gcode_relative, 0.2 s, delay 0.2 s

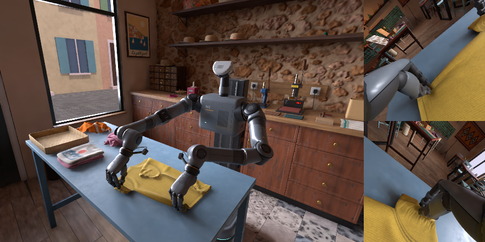R 799 -118 25, 1 0 -100, 100 -1 1, 0, tips 17 36 125, 24 51 125, 6 50 126, -13 51 121. L 719 163 20, 1 0 -100, -100 1 -1, 0, tips 16 -35 125, 24 -50 125, 6 -51 126, -13 -47 121. Base. Camera 1197 547 562, -75 -59 -30, -62 78 2

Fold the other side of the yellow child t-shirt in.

T1 G91 G1 X-11.0 Y-0.1 Z23.3 A-0.1 B-2.0 C0.0 S0.0
T1 M100 (thumb) 2.9 21.2 -14.0
T1 M100 (index) -1.1 -12.7 -7.3
T1 M100 (middle) 0.0 -7.2 -5.1
T2 G91 G1 X-3.7 Y-0.4 Z8.9 A0.0 B-1.8 C0.0 S0.5
